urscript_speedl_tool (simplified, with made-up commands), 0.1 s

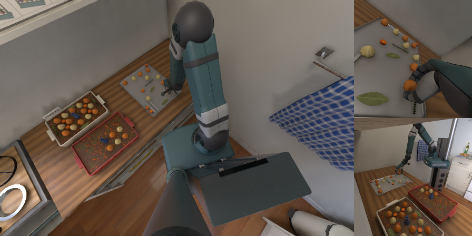R -65 740 508, -2 100 1, -39 -2 92, 30, tips 15 24 124, 21 68 125, 4 68 126. Base. Camera 790, 0 93 36, 100 0 0

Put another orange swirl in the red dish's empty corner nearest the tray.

speedl(in_tool([0.002, 0.002, -0.048, 0.00, 0.00, 0.00]), a=5)
rq_move(216)
set_thumb([0.000, 0.000, 0.000])
set_index([0.000, 0.000, 0.000])
set_middle([0.000, 0.000, 0.000])
set_base([0.000, 0.000, 0.00])
